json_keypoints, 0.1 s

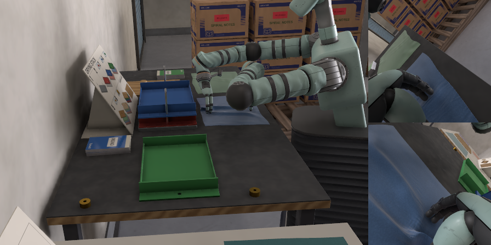R 557 72 836, 0 0 -100, -34 94 0, 56, tips 13 5 105, 18 73 105, 3 73 105. L 392 7 836, 0 0 -100, -33 94 0, 56, tips 12 -5 105, 18 -73 106, 3 -73 105. Base. Camera 193 1610 1444, 27 -88 -39, -96 -28 -3
{"right": {"points": [557.2, 72.5, 955.9, 570.2, 36.6, 836.0, 544.5, 107.9, 835.8], "thumb": [12.8, 4.7, 104.6], "index": [17.8, 73.1, 105.4], "middle": [3.5, 73.2, 105.4]}, "left": {"points": [391.9, 6.9, 955.5, 379.4, 42.7, 835.6, 404.7, -28.5, 835.5], "thumb": [12.1, -5.1, 104.6], "index": [17.7, -73.4, 105.8], "middle": [3.3, -73.2, 105.3]}, "base": [0.0, 0.0, 0.000]}

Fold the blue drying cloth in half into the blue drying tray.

{"right": {"points": [557.3, 72.5, 954.2, 570.3, 36.5, 834.3, 544.6, 108.0, 834.1], "index": [17.8, 73.3, 105.4], "middle": [3.5, 73.4, 105.4]}, "left": {"points": [391.8, 6.8, 953.1, 379.2, 42.7, 833.2, 404.6, -28.8, 833.1], "thumb": [12.2, -4.9, 104.6], "index": [17.7, -73.6, 105.8], "middle": [3.4, -73.4, 105.4]}, "base": [0.0, 0.1, 0.000]}
